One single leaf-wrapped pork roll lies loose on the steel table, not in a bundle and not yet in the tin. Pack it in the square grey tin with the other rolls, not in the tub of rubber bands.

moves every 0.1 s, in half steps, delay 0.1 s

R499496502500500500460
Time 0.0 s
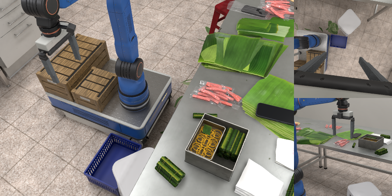C549 R410676444500600500455500411128

R515498502500500500460
R540502497500498500460
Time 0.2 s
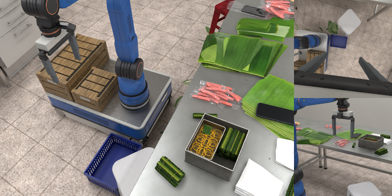C549 R411676444500600500455500411128

R575506493500496500500
R605510488498492499460
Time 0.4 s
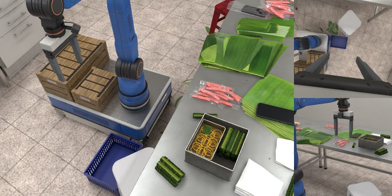C549 R418677443499600500456500410088

R624514487498492499460
R630514485499490497460
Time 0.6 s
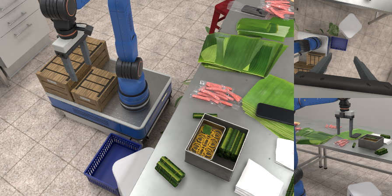C549 R430679442499600500459499409055

R630514485501488498483
R630514485499488497500
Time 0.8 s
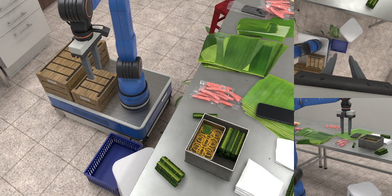C549 R443681440499600500462500407038

R631514486499488497500
R631514486499488497500
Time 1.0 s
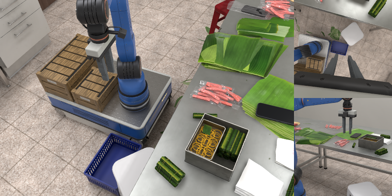C549 R457682439498600500466499406038

R631514483499486497500
R631514483500486496500
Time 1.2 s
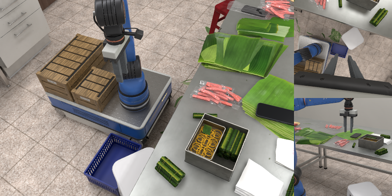C549 R470684437498600500471499404038

R630516485500486496500
R630516485499486497500
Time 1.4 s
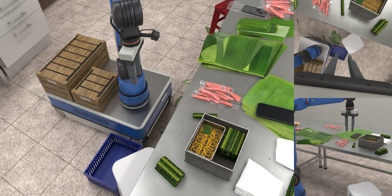C549 R483686435499600500475500403038

R630518485499488497500
R630522485499488497500
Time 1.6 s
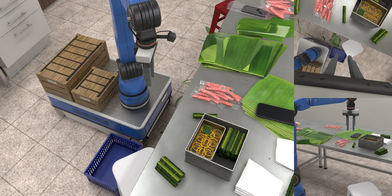C549 R496688434499600500480499402038

R628528484500488496500
R628530484499490497500
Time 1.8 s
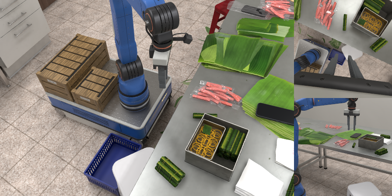C549 R509691432499600500484499401038

R625538485501492498500
R622546486501492498500
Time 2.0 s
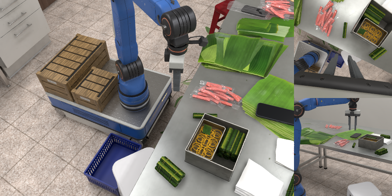C549 R522695431499600500487500401038

R604556487
R581562490
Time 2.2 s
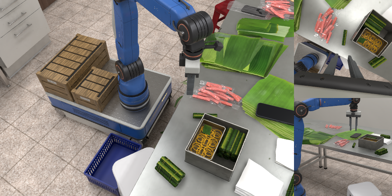C549 R533701429499600500489500401038

R554556493
R529546498
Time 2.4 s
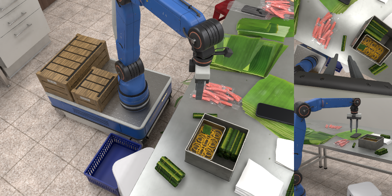C549 R539708428499600500489500401038

R511526501
R501510503
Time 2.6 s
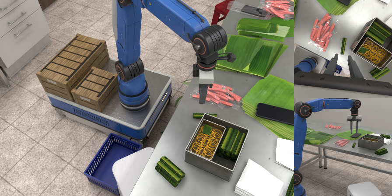C549 R541711428499600500489500401038

R499498502
hold
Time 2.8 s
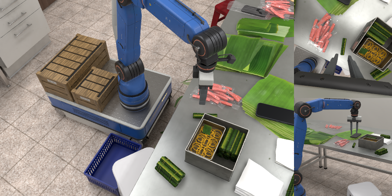C549 R541712428500600500489500401038

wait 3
R498494503
R498492503
R498492503
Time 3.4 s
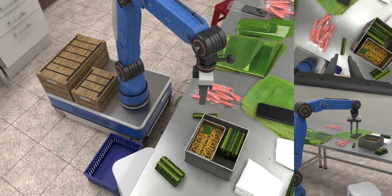C549 R541711428500600500489500401038

hold
hold
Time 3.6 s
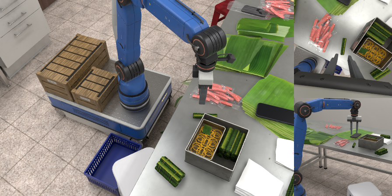C549 R541711428500600500489500401038

R512514502498498499496
R526534503
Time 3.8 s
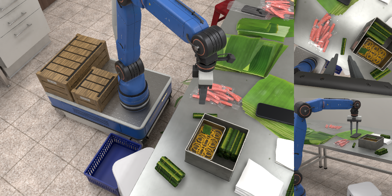C549 R541712428500600500489500401038

R529558502
R520568502
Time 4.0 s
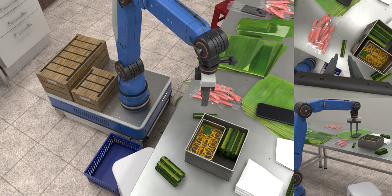C549 R545718428500600500490500401038

R511564501
R503550502
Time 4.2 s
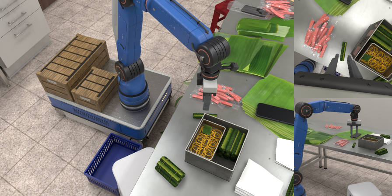C549 R546725428500600500490500401034

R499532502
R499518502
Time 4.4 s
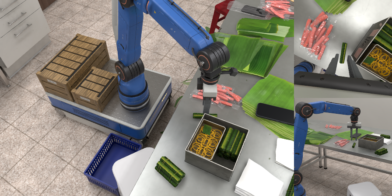C549 R546729428500600500490500401034

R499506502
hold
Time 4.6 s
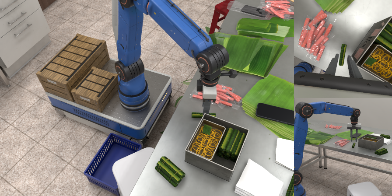C549 R546731428500600500490500401034

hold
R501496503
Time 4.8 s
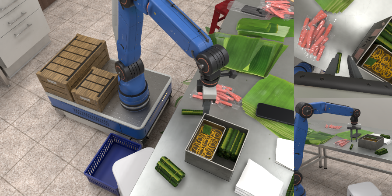C549 R546731428500600500490500401034

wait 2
R480496512500502500504
R459502521
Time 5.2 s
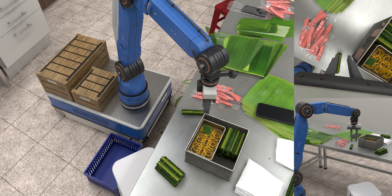C549 R546731428500600500490500401034

R442512530
R442528530
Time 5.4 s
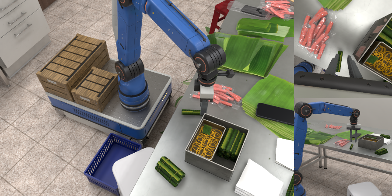C549 R541732430500600500489500401034

R461536522
R483538509
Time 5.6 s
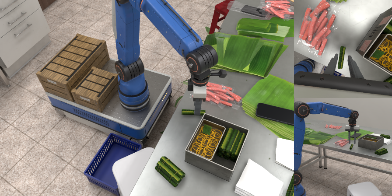C549 R535735433500600500489500401038

R496530503
R499518502
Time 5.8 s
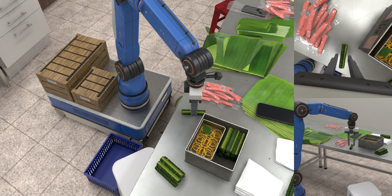C549 R534740434500600500489500401038

hold
hold
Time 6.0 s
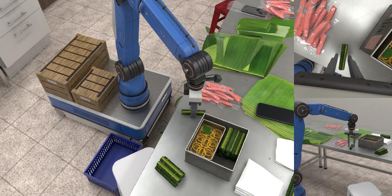C549 R534741434500600500489500401038

hold
R498496503500500500481
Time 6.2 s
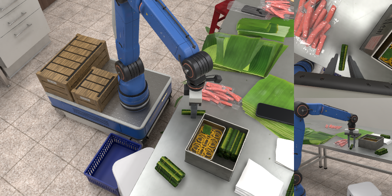C549 R534741434500600500489500401038

hold
R499496502
hold
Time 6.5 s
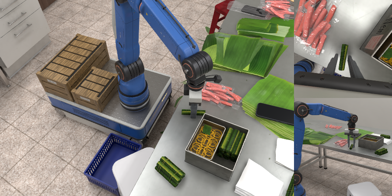C549 R534742434500600500489500401038

hold
hold
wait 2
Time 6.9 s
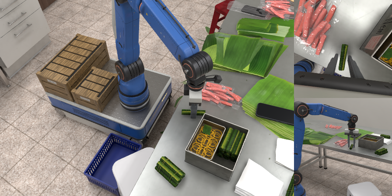C549 R534742434500600500489500401027

hold
hold
